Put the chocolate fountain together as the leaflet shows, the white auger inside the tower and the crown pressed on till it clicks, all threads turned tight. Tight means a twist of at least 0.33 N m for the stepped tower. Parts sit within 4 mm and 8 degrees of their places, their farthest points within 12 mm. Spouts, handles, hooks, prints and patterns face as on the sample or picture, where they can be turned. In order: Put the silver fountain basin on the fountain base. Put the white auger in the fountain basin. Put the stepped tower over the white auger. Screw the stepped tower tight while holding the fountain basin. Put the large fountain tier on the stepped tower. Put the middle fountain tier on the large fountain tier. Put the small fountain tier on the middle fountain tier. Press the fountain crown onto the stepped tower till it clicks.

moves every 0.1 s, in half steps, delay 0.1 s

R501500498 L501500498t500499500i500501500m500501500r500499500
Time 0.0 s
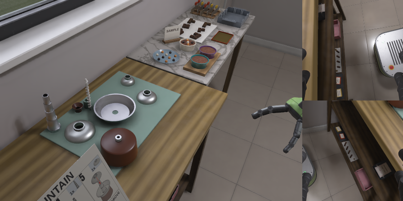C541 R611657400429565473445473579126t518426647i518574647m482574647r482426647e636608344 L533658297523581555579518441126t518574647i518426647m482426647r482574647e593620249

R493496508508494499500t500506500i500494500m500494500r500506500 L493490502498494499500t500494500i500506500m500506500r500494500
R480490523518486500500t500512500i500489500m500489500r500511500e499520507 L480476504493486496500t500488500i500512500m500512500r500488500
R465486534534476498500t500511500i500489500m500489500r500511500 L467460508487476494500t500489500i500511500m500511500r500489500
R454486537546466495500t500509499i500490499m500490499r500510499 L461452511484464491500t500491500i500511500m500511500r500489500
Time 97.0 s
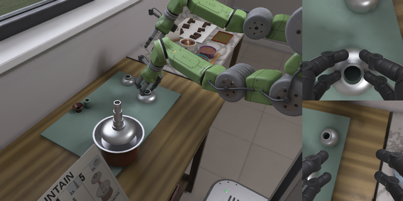C541 R511641520457590512527500596066t518458647i518541646m482541646r482459646e608597481 L504674479474593526571500570021t518519647i518482646m482476648r482525648e572611405

L501470498m500506499r500493499
Lm500507498r500492498
Lm500508498r500492498
Lr500491497
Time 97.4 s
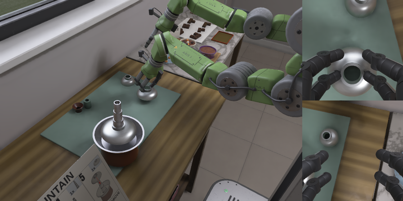C541 R511641520457590512527500596066t518458647i518541646m482541646r482459646e608597481 L504670479474593526571500570025t518521647i518480646m482476648r482524648e572610405

L502498499m500509497
Lm500510497r500490497
L501490498m500511497r500490497
L499470488500498500500m500511497r500489497
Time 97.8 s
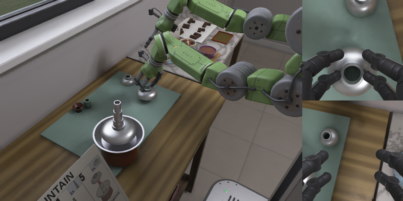C541 R511641520457590512527500596066t518458647i518541646m482541646r482459646e608597481 L504670479474593526571500570025t518521647i518480646m482476648r482524648e572610405

L496446476500494500500m500512496r500489496
L491424459500490500500r500488496
L485410444500488500500m500513496
L481406430500486500500m500513496r500487496
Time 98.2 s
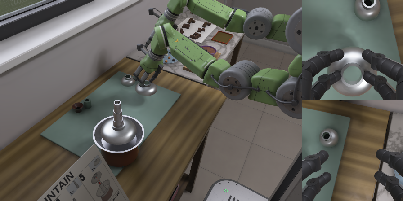C541 R511641520457590512527500596066t518458647i518541646m482541646r482459646e608597481 L501656471473593525567500574025t518521647i518480646m482476647r482524647e574606402

L480408425499486498500m500514496r500486496
L479412421498486499500
L478416417498484501500m500515495r500485495
L477420413500484500500
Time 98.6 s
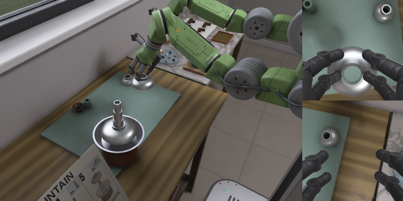C541 R511641520457590512527500596066t518458647i518541646m482541646r482459646e608596481 L497638456470593522559500580025t518521647i518480646m482476647r482524647e575600396

L476424409499484498500m500516495r500484495
L475428405498484499500
L474432403498484501500m500517495r500483495
L474438401498482501500m500517494r500482494
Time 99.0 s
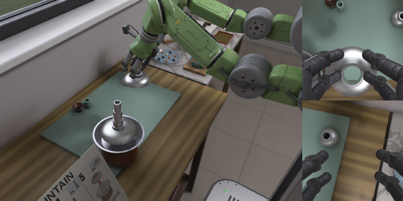C541 R511641520457590512527500596066t518458647i518541646m482541646r482459646e608596481 L491623437468593519550499586025t518521647i518480646m482477647r482524647e574596391

L473444398500482500500m500518494
L470450394500482500500r500481494
L469460392498482501500m500519494
L470472394498480499500
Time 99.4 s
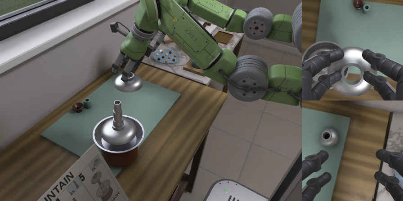C541 R511641520457590512527500596066t518458647i518541646m482541646r482459646e608596481 L485613415466593515539499592025t518521647i518480646m482477647r482524647e570594387

L474486401498480499500m500520493r500480493
L482504424498484501500r500479493
L489522451499488502500m500521493
L496534478r500478492
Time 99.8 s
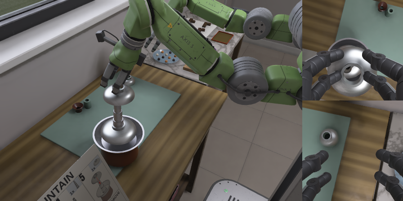C541 R511641519457590512527500596066t518458647i518541646m482541646r482459646e608596481 L480614399465593511528499596025t518521647i518480646m482477647r482523647e568595383

L503536495500498500500m500522493
L504522501
Lm500523492r500477492
hold
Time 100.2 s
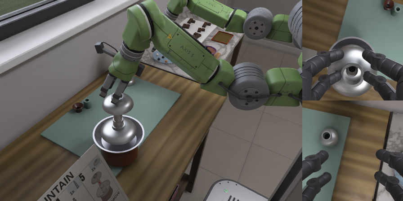C541 R511641520457590512527500596066t518458647i518541646m482541646r482459646e608596481 L480619398465593511527499596025t518521647i518480646m482477647r482523647e569598383

Lr500476491
Lm500524491
Lr500475491
L504498501m500525491
Lr500474490
Lm500526490
hold
Lr500473489
Lm500527490
L502508501m500527489r500472489
L502524499
L502544499m500528489
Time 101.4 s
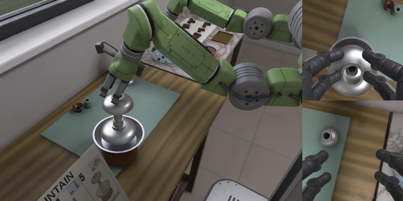C541 R511641520457590512527500596066t518458647i518541646m482541646r482459646e608596481 L480620399465593511527499596025t518521647i518480646m482477647r482523647e570599383

L502560499r500471488
L502562499499500502500m500529488
L504554499r500470488
L504542499
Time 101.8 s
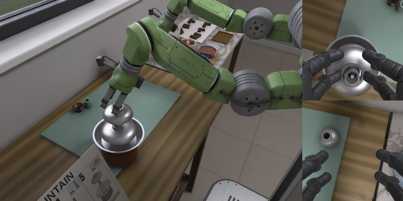C541 R511641520457590512527500596066t518458647i518541646m482541646r482459646e608596481 L480632398464593510527500596025t518521647i518480646m482477647r482523647e573605382

L504532499500500500500m500530487r500470487
L502518499r500469487
Lm500531487
hold
